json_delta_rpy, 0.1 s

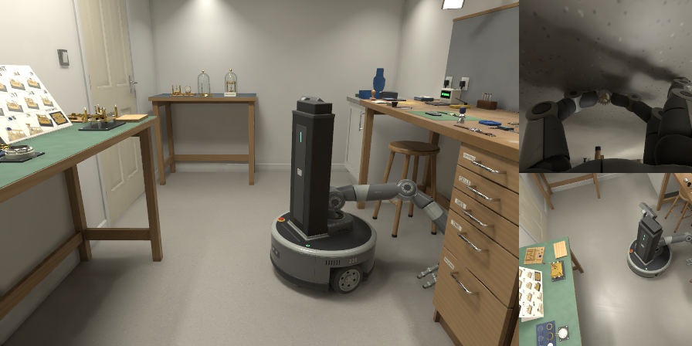R 532 -387 11, 2 35 -94, -97 23 7, 19, tips 0 -24 158, 30 115 165, 0 18 160, -30 117 163. Base. Camera -968 -1511 1130, 34 89 -30, 93 -36 0

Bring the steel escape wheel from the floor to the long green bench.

{"arm": {"position": {"x": -0.2, "y": -0.2, "z": 8.6}, "grip": 0.03, "ring": {"ring_x": 0.0, "ring_y": -1.9, "ring_z": 1.5}}}
